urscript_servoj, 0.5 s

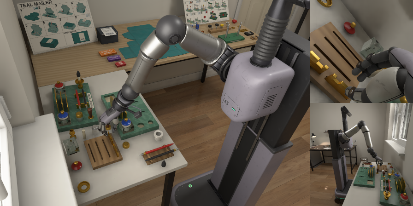R joints 128 -3 -15 112 -36 26 36, 508 -219 70, 0 0 -100, 100 0 0, 18, tips 12 24 104, 20 55 105, 5 55 105, -8 34 55. Torso joints 748. Base. Camera 686 493 854, -35 -67 -65, -90 42 6
servoj([2.2319, -0.0462, -0.2623, 1.9616, -0.6301, 0.4535, 0.6205])
rq_move(198)
set_thumb([0.012, 0.024, 0.104])
set_index([0.020, 0.055, 0.105])
set_middle([0.005, 0.055, 0.105])
set_ring([-0.008, 0.034, 0.055])
set_torso([0.748])
set_base([0.000, 0.000, 0.0000])

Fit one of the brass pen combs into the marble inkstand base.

servoj([2.1110, -0.0595, -0.2732, 1.9005, -0.5740, 0.5028, 0.5908])
rq_move(246)
set_thumb([0.012, 0.032, 0.104])
set_index([0.020, 0.046, 0.105])
set_middle([0.005, 0.046, 0.105])
set_base([0.000, 0.000, 0.0002])
